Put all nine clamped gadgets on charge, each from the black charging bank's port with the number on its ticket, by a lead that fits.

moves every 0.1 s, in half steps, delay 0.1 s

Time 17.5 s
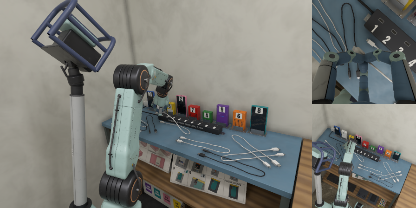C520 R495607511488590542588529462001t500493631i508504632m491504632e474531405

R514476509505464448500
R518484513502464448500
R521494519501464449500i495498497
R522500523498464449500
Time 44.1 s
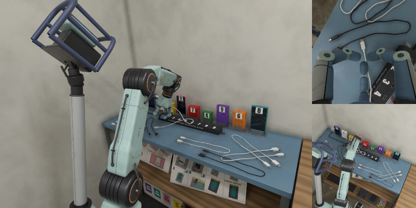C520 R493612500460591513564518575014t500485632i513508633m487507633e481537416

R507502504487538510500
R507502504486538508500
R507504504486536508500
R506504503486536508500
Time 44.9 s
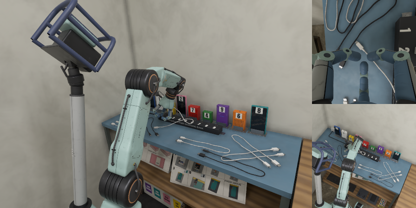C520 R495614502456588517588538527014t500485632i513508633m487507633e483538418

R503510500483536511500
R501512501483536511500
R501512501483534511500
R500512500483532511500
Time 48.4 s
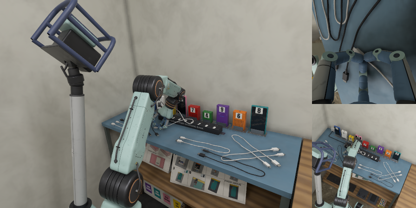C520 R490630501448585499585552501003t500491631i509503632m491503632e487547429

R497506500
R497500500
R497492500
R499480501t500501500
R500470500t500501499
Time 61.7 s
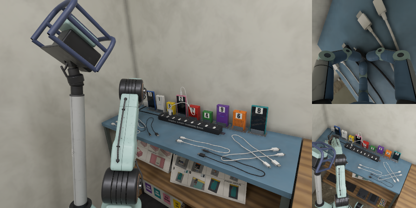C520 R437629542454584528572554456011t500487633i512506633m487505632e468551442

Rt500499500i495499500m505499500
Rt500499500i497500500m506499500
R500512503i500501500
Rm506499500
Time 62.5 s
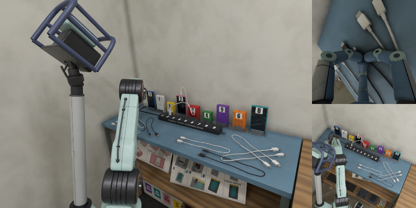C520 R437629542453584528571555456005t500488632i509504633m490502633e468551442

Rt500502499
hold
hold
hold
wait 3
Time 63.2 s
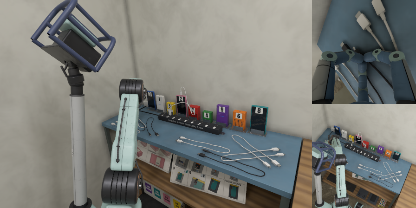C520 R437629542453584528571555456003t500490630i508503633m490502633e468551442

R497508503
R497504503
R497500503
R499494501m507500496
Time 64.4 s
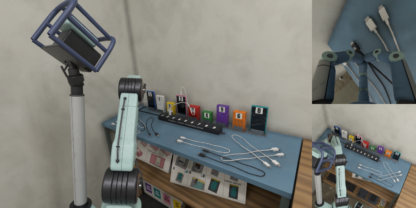C520 R437620542453584528571555456003t500491630i508504633m491503633e468550440

hold
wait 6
R500478500503498497500
R504456499507496493500
R523442495514492486500
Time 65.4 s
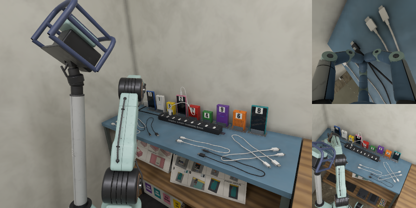C520 R437618542454584529573554458003t500491630i508504633m491503633e467548438

R545444492520486475500
R569452491523482464500
R584460489525480454500
R586466489522476451500
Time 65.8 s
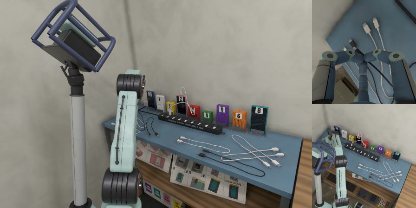C520 R449607541469587538587543474003t500491630i508504633m491503633e469542430

R582470487519474448500
R578474489516472448500
R575474489514472448500
R575474489512472446500
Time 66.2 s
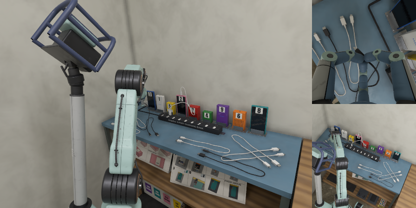C520 R467600538494588547600509497003t500491630i508504633m491503633e470537422

R571476490509472446500
R569478491507472446500
R572476491504472446500
R577478493501474446500
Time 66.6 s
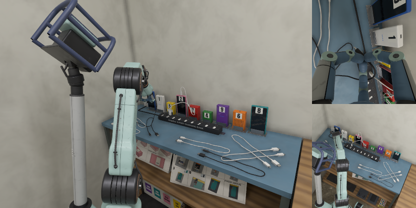C520 R484595536517583554594469517003t500491630i508504633m491503633e470534416

R576480498498474446500
R576490510495476449500
R572500522494480453500
R560512534492482460500
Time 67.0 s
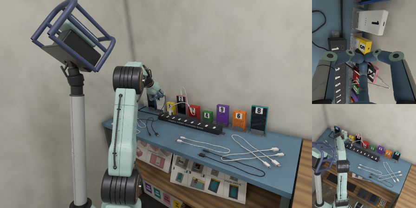C520 R499591536535575557574441533003t500491630i508504633m491503633e471534415

R549518539493484467500
R540522539495486472500
R532520536495490477500
R528518534496492482500
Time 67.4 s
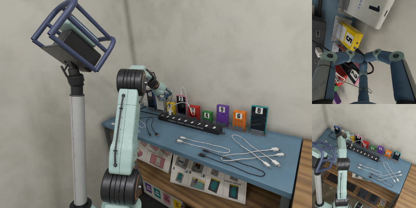C520 R510594544546567558552427544003t500491630i508504633m491503633e473538423

R522516529497494486500
R512510516
hold
hold
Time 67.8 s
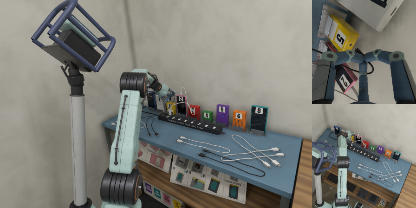C520 R515597550550564558542423548003t500491630i508504633m491503633e473542429

hold
hold
hold
hold
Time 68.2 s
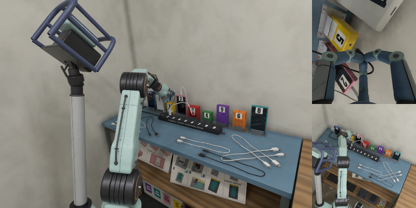C520 R515597550550564559542423548003t500491630i508504633m491503633e473542429

hold
hold
R499504499
R494506497499500499500
R492508497497500497500
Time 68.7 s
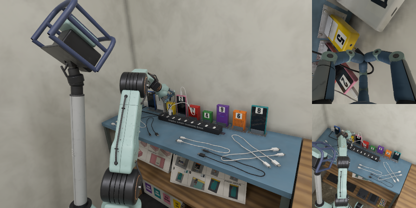C520 R515598550550564558542423548003t500491630i508504633m491503633e473542429

R493508498
R500508500
R507506502
R508504503
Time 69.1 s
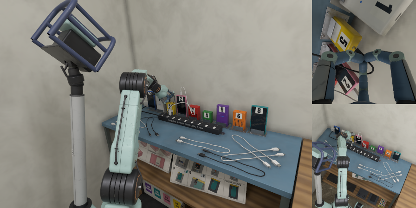C520 R514600550551564558541423549003t500491630i508504633m491503633e473542429

R507504502
R503506500
R500508500
R497510500
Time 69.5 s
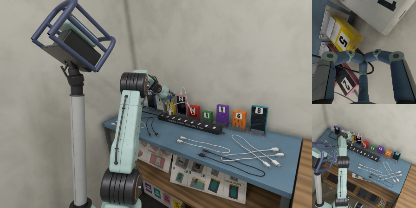C520 R515600550551564558541423549003t500491630i508504633m491503633e473543430

R497512500
hold
hold
Rt500501500
hold
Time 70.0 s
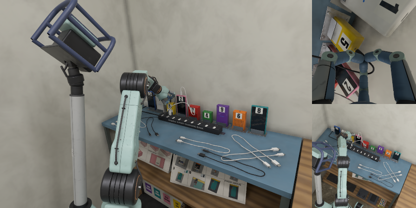C520 R515601550551564558541423549003t500491630i509504633m491504633e473543430

hold
R500512500t500501500i493497495m507497495
R500516500t500504498i489494492m511494492
R501520501t500506496i487492489m514493489
R500524503t500505497i486492489m514492489
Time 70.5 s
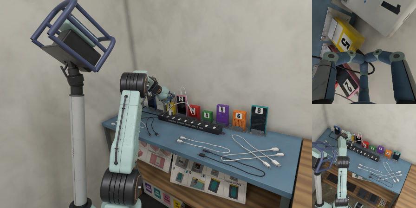C520 R515602550551563558541423549001t500494629i509505633m491505633e473543430

R500528503
R500526503
R500528503
R501526504
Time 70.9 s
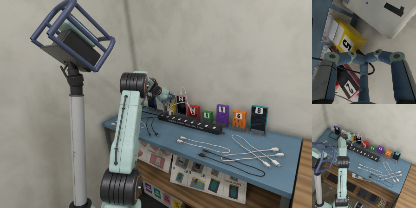C520 R515603549551563559540422548001t500495629i508506632m491505633e474543430

R501518504496500501500
R501514504
R501514504
hold
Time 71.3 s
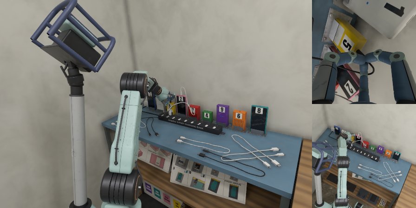C520 R515603549551564558541423549001t500495629i508505632m491505633e474543430

R500502503500500500500
hold
hold
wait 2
R500510503499500501500
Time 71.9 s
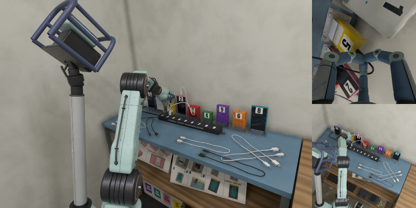C520 R515603550551563558541423549001t500494629i508504633m491504633e473543430

R500516503
R500512503
R500506503
R500502503
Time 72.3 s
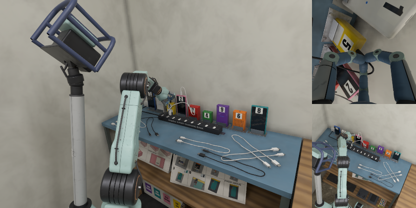C520 R515603550551564558541423549001t500494629i508504633m491504633e473543430

R500500503
hold
R500502503t500505497
Rm515494489
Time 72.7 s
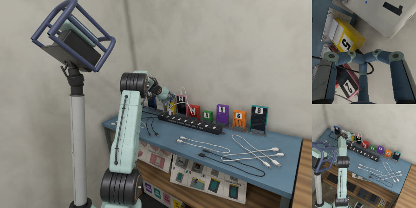C520 R515603550551564558541423549001t500493630i508503633m491503633e473543430

hold
R500500503
R497494500t500502499i491496493m510496493
R493486496t500496501i499501497m502501497
R481472480t500492502i505504499m496505499
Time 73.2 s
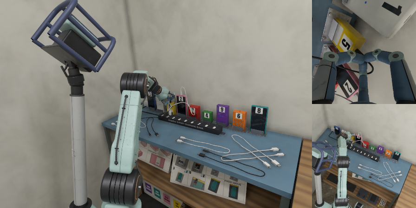C520 R515602550551564558541423549001t500492630i508503632m491503633e473543429

R467462463i506505500m495505499
R454460447500502503500t500495502m495504501
R449466438498506510500i502502501
R440474430498514524500
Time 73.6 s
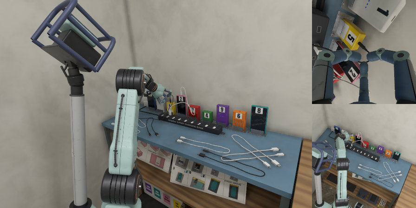C520 R506594539550565557544424548015t500485632i513508632m487508632e471536419

R435484427498524541500
R430498442493530551500
R426512466489532555500
R427524493486532558500
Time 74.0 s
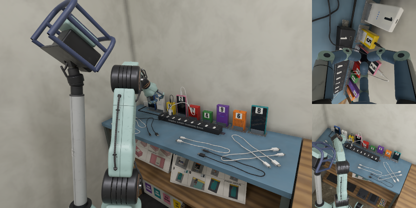C520 R492593527538579548571442540015t500484633i513508632m486508633e470532412

R432530516486532558500
R437534527485532556500
R440536530482530556500
R441534532481528558500
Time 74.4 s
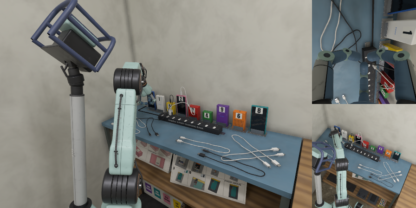C520 R475600531507595531597486522015t500484633i513508632m486508633e469539425

R440534533478526558500
R436538534478522558500
R433542534478518558500
R436546531476512553500
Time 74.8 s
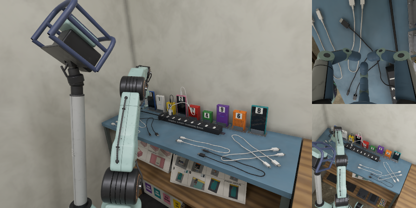C520 R461608537471594517596529504015t500484633i513508632m486508633e471551441

R441550532478508549500
R453550526481504538500
R467544518487502527500
R483528508493502515500
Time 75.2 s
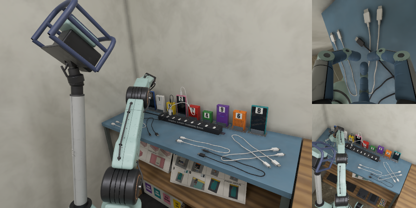C520 R450617542448585506585553495015t500484633i513508632m486508633e472563451

R494510503
hold
hold
R492508500
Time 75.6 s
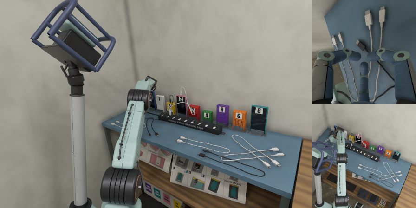C520 R449619543444583505582556493015t500484633i513508632m486508633e473567454

R484518498500504500500
R479524498
R476526498500506500500
R477528500
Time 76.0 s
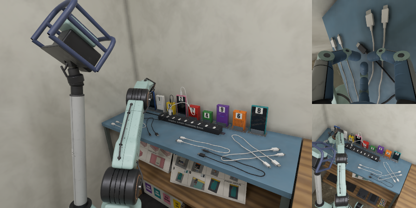C520 R444624542444582506582557491015t500484633i513508632m486508633e471565453

R483524500500504500500
R492520500
R496514499
R499512499
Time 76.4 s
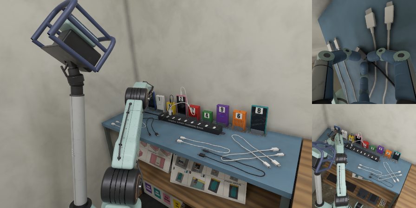C520 R442628542444582507582557489015t500484633i513508632m486508633e471564452

R500508500
R500506500
R500506500m501500500
hold
Ri500501501
Rt500505500i496499501m505498500
R500508500500500500500
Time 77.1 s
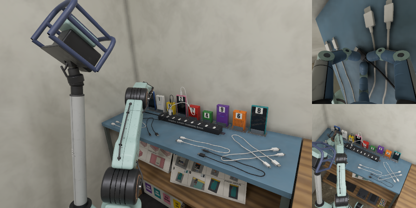C520 R442629542444583508582556489013t500485633i513506632m487507632e471564452

R501510501t500505500i496498500
R500510500t500505500i495499500m505499500
R500510500t500501499i497500499m503500499
Rt500504498i494499497m506499497
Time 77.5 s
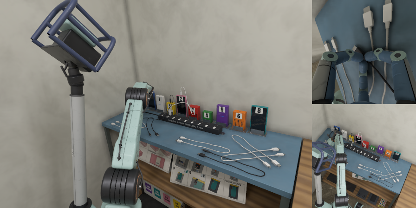C520 R442629542444583508582556489006t500490633i511504633m490504633e471564452

Rt500504497i493498496m506498496
hold
Ri494499497
hold
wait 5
